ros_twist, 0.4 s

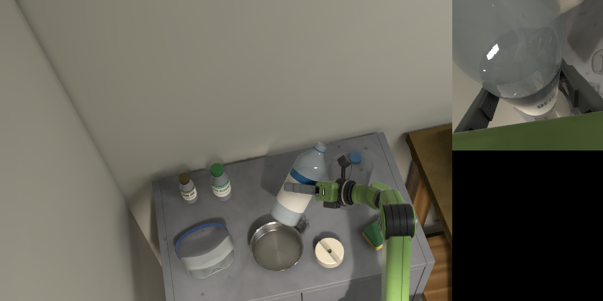R 454 117 176, 53 77 -36, 35 -58 -73, 79. Camera -353 268 1605, 56 1 -83, -17 -98 -12

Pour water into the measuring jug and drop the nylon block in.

twist: {linear: {x: -0.091, y: -0.054, z: 0.011}, angular: {x: 0.62, y: 0.34, z: 0.08}}
gripper: {position: 0.072}
